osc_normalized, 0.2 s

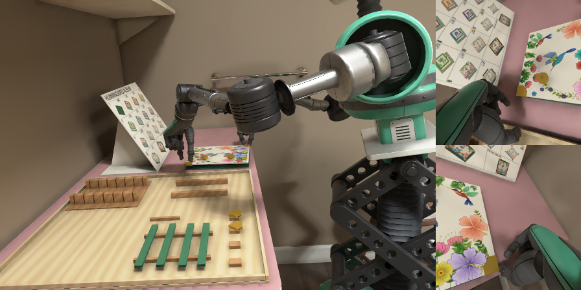R 471 -234 28, 0 1 -100, 87 -49 0, 4, tips 15 33 124, 16 61 126, 6 44 72, -10 41 65, -22 40 58. L 594 72 61, -8 7 -99, -79 60 11, 27, tips 15 -18 124, 15 -76 125, 6 -44 73, -10 -40 65, -21 -39 59. Base. Camera 149 1081 385, 31 -92 -26, -95 -30 -7

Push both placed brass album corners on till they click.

[0.002, -0.002, 0.001, 0.000, 0.000, 0.000, 0.83, 0.000, 0.000, 0.000, 0.000, 0.000, 0.000, 0.002, 0.000, 0.010, 0.000, -0.006, 0.010, -0.002, -0.007, 0.009, 0.000, 0.000, 0.000, 0.000, 0.000, 0.000, 0.44, 0.000, 0.000, 0.000, 0.000, 0.000, 0.000, 0.000, 0.000, 0.000, 0.000, 0.000, 0.000, 0.000, 0.000, 0.000, 0.000, 0.000, 0.000]
